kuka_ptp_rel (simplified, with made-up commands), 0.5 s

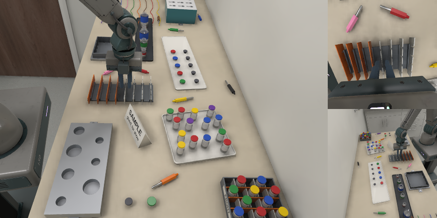R joints -21 20 -1 121 1 40 -61, 449 143 45, -1 1 -100, 98 -18 -1, 16. Torso joints 477. Camera 403 -495 587, 20 66 -72, 97 -22 7

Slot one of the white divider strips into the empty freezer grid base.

PTP_REL {A1 0.11, A2 1.05, A3 0.10, A4 0.45, A5 0.01, A6 -1.52, A7 -0.04}
